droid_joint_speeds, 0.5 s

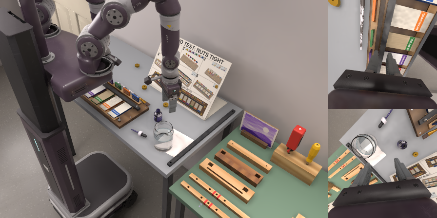R joints 50 39 4 134 0 4 -25, 242 -409 1003, 0 0 -100, 43 90 0, 66. L joints -44 17 69 93 23 0 111, 236 17 911, 0 0 -100, -100 0 0, 25. Torso joints 854. Base. Camera -454 -1030 1828, 54 50 -68, 70 -72 2

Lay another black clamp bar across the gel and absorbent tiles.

[0.00, 0.00, 0.00, 0.00, 0.00, 0.00, 0.00, 0.30, 0.00, 0.02, -0.10, 0.09, 0.01, 0.00, 0.00, 0.74, 0.000, 0.000, 0.000, 0.000]
